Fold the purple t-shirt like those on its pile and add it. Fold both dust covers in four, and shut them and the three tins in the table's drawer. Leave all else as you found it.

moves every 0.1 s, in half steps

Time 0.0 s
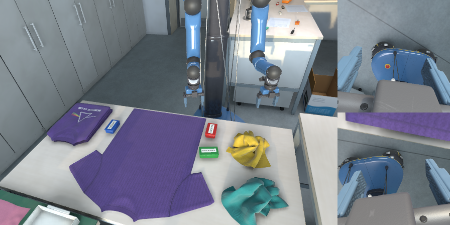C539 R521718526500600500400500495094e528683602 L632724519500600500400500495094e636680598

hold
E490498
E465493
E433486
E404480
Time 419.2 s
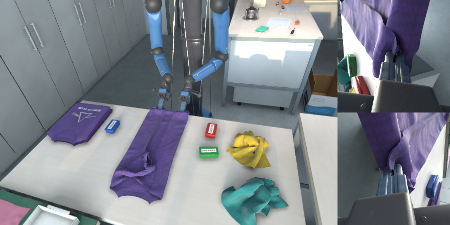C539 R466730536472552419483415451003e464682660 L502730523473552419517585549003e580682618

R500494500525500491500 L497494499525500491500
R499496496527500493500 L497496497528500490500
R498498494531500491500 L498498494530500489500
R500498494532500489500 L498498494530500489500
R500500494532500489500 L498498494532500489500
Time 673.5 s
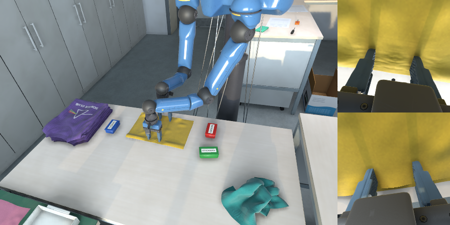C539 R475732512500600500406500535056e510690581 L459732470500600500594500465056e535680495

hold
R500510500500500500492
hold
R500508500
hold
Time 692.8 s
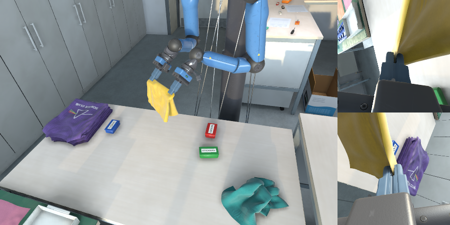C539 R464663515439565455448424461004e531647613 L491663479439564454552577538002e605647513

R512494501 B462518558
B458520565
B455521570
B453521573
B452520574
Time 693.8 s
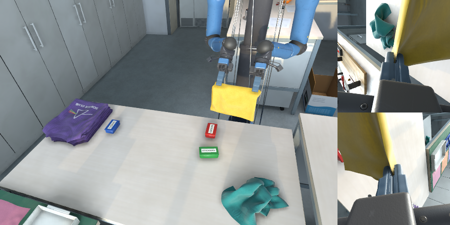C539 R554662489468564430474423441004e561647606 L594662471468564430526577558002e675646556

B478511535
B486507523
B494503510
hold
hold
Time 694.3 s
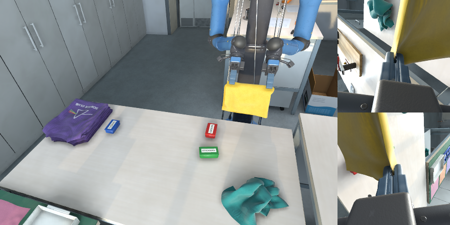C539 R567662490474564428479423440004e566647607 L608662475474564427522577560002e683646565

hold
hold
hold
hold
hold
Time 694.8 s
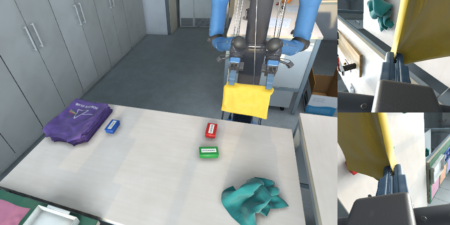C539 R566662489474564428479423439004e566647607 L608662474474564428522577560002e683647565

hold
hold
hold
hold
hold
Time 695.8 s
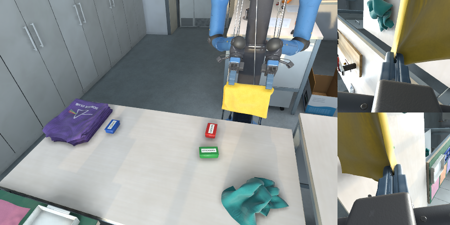C539 R566662489474564428479423439004e566647607 L608662474474564428522577560002e683646565

hold
hold
hold
hold
hold
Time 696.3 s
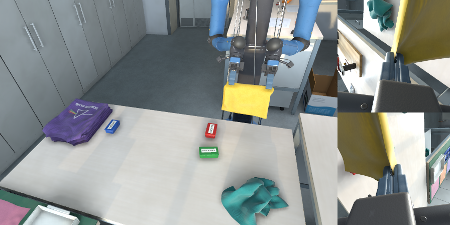C539 R566662489474564428479423439004e566647607 L608662474474564428522577560002e683646565

hold
hold
hold
hold
hold
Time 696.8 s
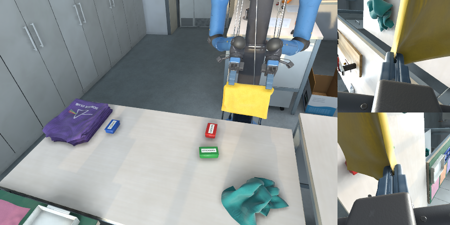C539 R566662489474564428479423439004e566647607 L608662474474564428522577560002e683646565

hold
hold
hold
hold
hold
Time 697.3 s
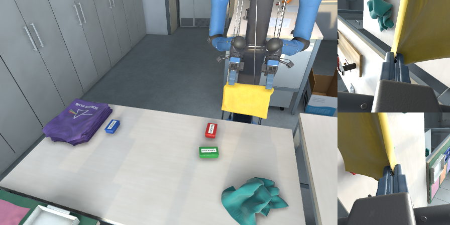C539 R566662489474564428479423439004e566647607 L608662474474564428522577560002e683646565

hold
hold
hold
hold
hold
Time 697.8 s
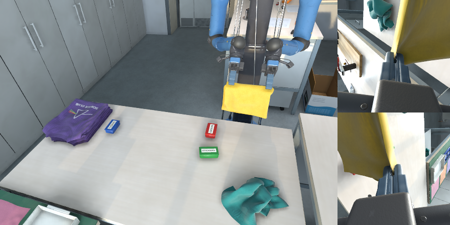C539 R566662489474564428479423439004e566647607 L608662474474564428522577560002e683646565

hold
hold
hold
R501500502 L501500502
R507500513504500499500 L507500513504500499500
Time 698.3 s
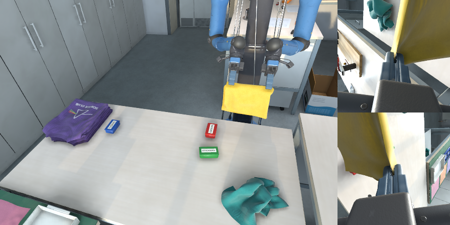C539 R566662489474564428479423439004e566646607 L608663474474564428522577560002e683646565

R515500524506500498500 L515500524506500498500
R521502535508500497500 L521500535508500497500
R524500543509500497500 L524500543509500497500
R528500548511500496500 L528502548511500496500
R531502551513500495500 L529502551513500495500
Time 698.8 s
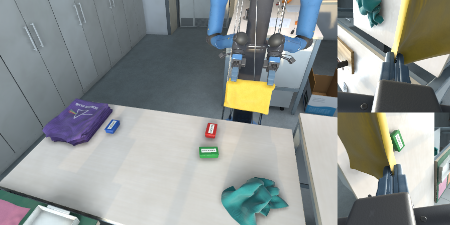C539 R572663499476570433476429434004e563646611 L614663484476570433524571566002e689645569

R531502551513498495500 L529502551513498495500
R528502549513498495500 L530502549513498495500
R527502546511500496500 L529502547511500496500
R526502544511500496500 L526500544511500496500
R522502539509500497500 L522500537509500497500
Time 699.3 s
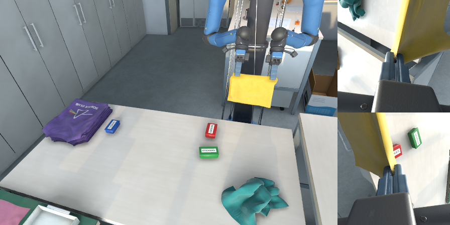C539 R579663511479578441474437427004e557644614 L621663497479578441526563573002e698642572

R516502528508500497500 L516502528508500497500
R509502514 L508502516
hold
R500500500502500499500 L500500500
hold
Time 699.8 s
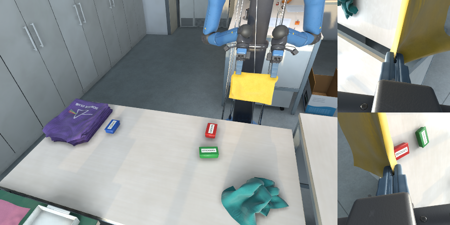C539 R582664517480581444473441424004e556644614 L624663502480581444527559576002e701641572

hold
hold
hold
hold
L497498499
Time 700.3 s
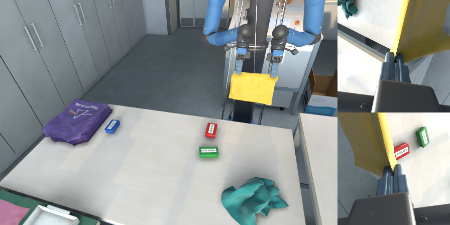C539 R582663517480581445473441424004e556644613 L624663502480581444527559576002e701641572

hold
hold
hold
hold
R500502500 L500502500
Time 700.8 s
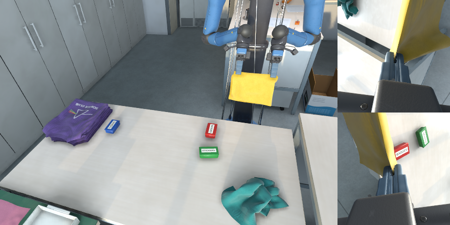C539 R582663516480581445473441424004e556644613 L624663502480581444527559576002e701641572

R500512500e500512500 L500512500e501512502
R500524500e500528500 L500526500e501528502
R500536500e500538500 L500536500e501538502
R500546500e499538503 L500546500e501538504
R501550502e498538505 L500548500e503538503
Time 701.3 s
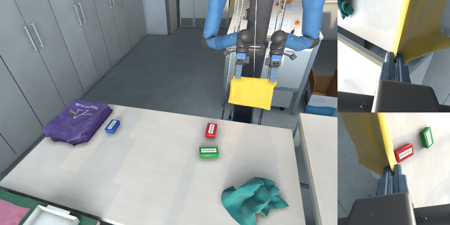C539 R582672516480581445473441424004e556651614 L623672502480581444527559576002e701648572

R501542502e499540503 L500542500e501538502
R500538500e500540500 L501538502e501540502
R500538500e500540500 L500538500e501540502
R500538500e500540500 L500538500e499540503
R500538500e500540500 L500538500e498540501
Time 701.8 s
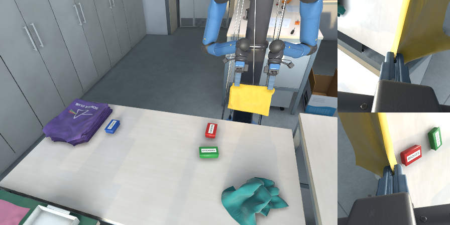C539 R582682517480581444473441424004e555662614 L624682502480581444527559576002e702659573

R500538500e500540500 L500538500e498540501
R500538500e500540500 L500540500e501540502
R500538500e500540500 L500538500e501540502
R500538500e500540500 L500538500e500540500
R500538500e500540500 L500538500e498540501
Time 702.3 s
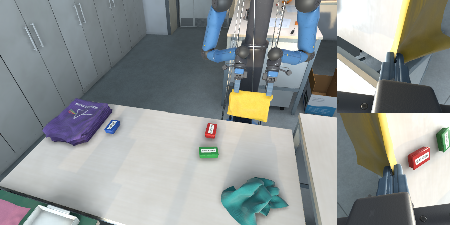C539 R582695516480581444473441424004e555673614 L624694502480581444527559576002e701670573

R500532500e501540497 L500532500e498540501
R500522500e502538495 L500520500e496538499
L500508500
hold
hold
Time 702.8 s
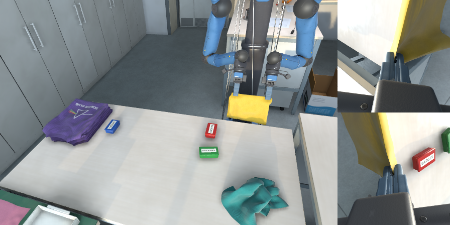C539 R582699516480581445473441424004e556680613 L624699501480581444527559576002e701677572

hold
hold
hold
R499508498504500499500 L499508498504500499500
R498516494506500498500 L499516496508500497500
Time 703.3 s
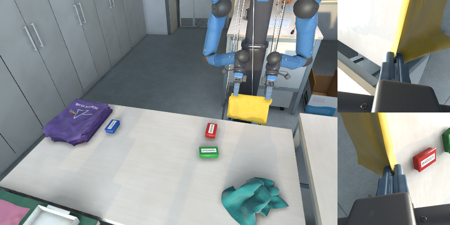C539 R582700516480581445473442423004e556680613 L624700501481581445527558577002e700677572

R495520493508500497500 L497520492508500499500
R495522491509498497500 L495522491508500499500
R494522489509498497500 L494522489509500497500
R495522485509500497500 L495522487511500496500
R493522481511500496500 L494522483511500496500
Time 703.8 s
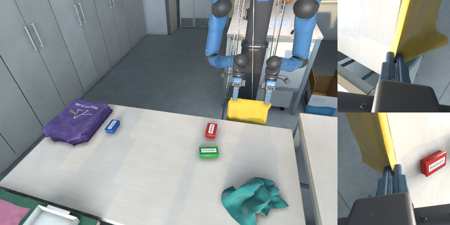C539 R581706513483586452471449419004e561681611 L622706499483586453528550582002e694679572

R491518480511500496500 L493520479511500496500
R489516474511500496500 L491516476511500496500
R489516470509500497500 L489516470509500497500
R487514464509500497500 L487516464509500497500
R486514460511500496500 L486514460509500497500
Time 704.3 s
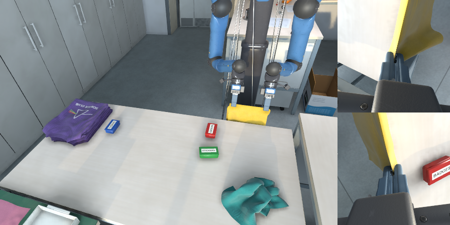C539 R578711505487591461470459414004e566683601 L620711491486591462530541586002e682683566

R485514459511500496500 L485512459511500496500
R485514457510500499500 L485514457511500496500
R485514459512500498500 L485514457511500496500
R485514459511500496500 L485514459511500496500
R485514459511500496500 L485514459511500496500
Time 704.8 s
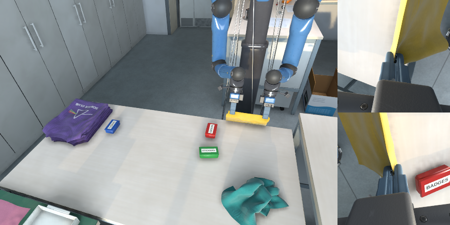C539 R574715493490595471469470410004e570684586 L615715479489595472532530590002e670684554

R485516459511500496500 L485516459511500496500
R485516459511500496500 L485516459511500496500
R485514459511500496500 L485514459511500496500
R485514459513500495500 L485514459513500495500
R486514460513500495500 L485514459513500495500
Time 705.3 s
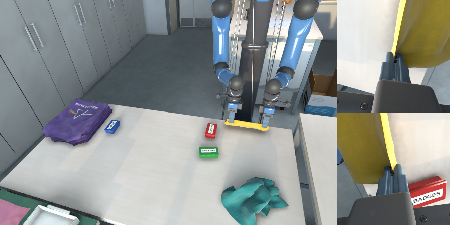C539 R570720483494598482468481407004e570681569 L612719468493598482533519593002e660682540

R485512459513500495500 L485514459511500496500
R485512459513500495500 L485512459511500496500
R486512460513500495500 L486512460513500495500
R487510462511500496500 L487510462513500495500
R488508466511500496500 L487508464511500496500
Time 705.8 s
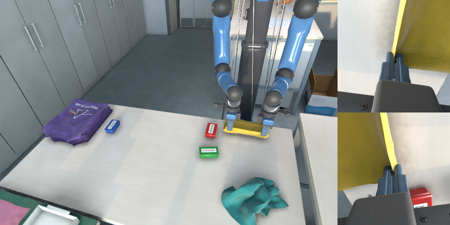C539 R565724470498600496467495406004e568675552 L607724456498600497533504594002e651677524

R489508468511500496500 L489508468511500496500
R490506472511500496500 L490506472511500496500
R491506474511500496500 L491504474511500496500
R491506476511500496500 L491504476511500496500
R492504477511500496500 L492504477511500496500
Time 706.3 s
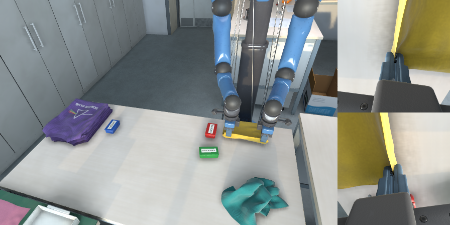C539 R563726463502600506467507406004e566667538 L604726448502600507533493594002e644669511

R493502481509500497500 L493504479509500497500
R494502483509500497500 L494502483508500497500
R495502485508500497500 L495502487508500497500
R496500489506500498500 L496500489508500497500
R498498494504500499500
